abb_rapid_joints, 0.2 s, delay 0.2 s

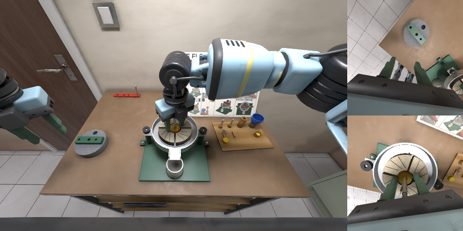R joints 124 14 -96 96 -81 85 52, 460 -4 127, 1 1 -100, 50 -87 0, 44. L joints 149 73 -109 126 -73 96 84, 373 335 200, 0 0 -100, 52 -86 0, 51. Torso joints 428. Base. Head 0 47. Camera 182 0 477, 68 0 -73, 0 -100 0
T_ROB_R: MoveAbsJ [124.4,14.1,-96.3,96.4,-81.2,84.6,51.7], vmax, fine, tool0;
T_ROB_R: g_MoveTo 44.4;
T_ROB_L: MoveAbsJ [149.4,72.5,-108.5,126.4,-73.1,96.3,84.3], vmax, fine, tool0;
T_ROB_L: g_MoveTo 50.5;
Set_torso [427.9];
Set_base [0.0,0.0,0.0];
Set_head [0.0,46.9];

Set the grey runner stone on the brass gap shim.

T_ROB_R: MoveAbsJ [126.9,14.6,-94.1,96.1,-78.5,87.3,51.2], vmax, fine, tool0;
T_ROB_L: MoveAbsJ [146.2,71.9,-107.6,125.1,-75.0,95.1,67.9], vmax, fine, tool0;
Set_head [-0.1,46.8];
